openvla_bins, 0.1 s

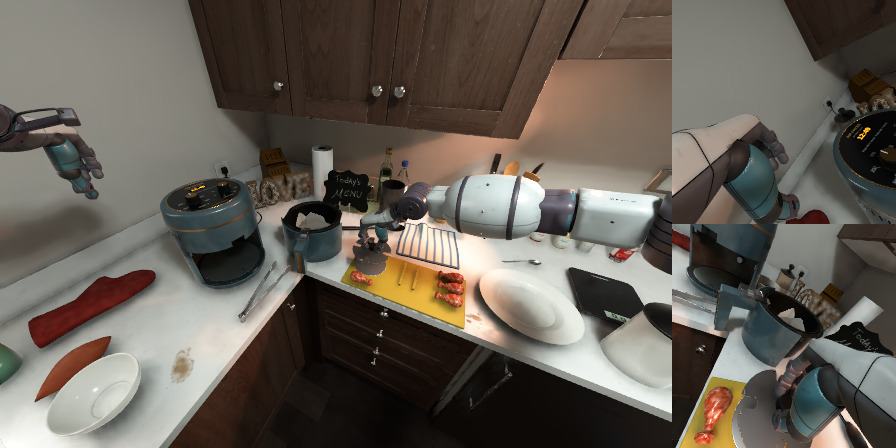R 127 76 803, 0 82 58, -68 -42 59, 17, tips 21 36 153, 33 71 154, 9 74 154. L -549 -95 500, -13 66 74, 51 69 -52, 49, tips 22 -23 153, 30 -93 154, 6 -93 154. Base. Head 0 36. Camera 1547, 0 -81 -59

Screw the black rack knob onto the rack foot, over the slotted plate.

128 128 128 129 147 142 2 128 128 128 128 127 127 128 128 128 128 128 128 128 128 128 105 128 128 128 128 128 128 128 128 128 128 128 128 128 128
